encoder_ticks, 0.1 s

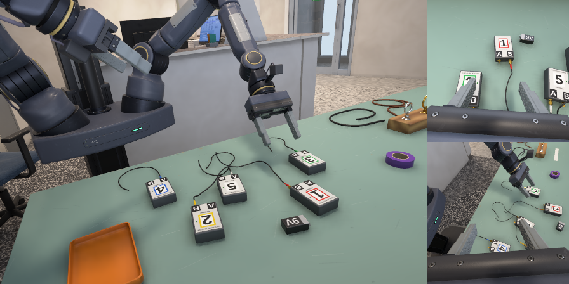R joints -4 35 7 75 26 76 82, 512 -30 309, -15 74 -66, 98 21 0, 74. L joints 30 42 18 98 34 1 100, 619 276 92, 67 -23 -71, -32 -95 0, 74. Torso joints 502. Camera 1022 -207 362, -76 52 -40, 59 80 -9
2007,2449,2131,2900,2341,2913,2978,74,2386,2525,2250,3165,2429,2055,3182,74,502

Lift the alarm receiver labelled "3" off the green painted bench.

2007,2449,2131,2899,2341,2913,2978,74,2511,2550,2338,3149,2399,2057,3138,74,502
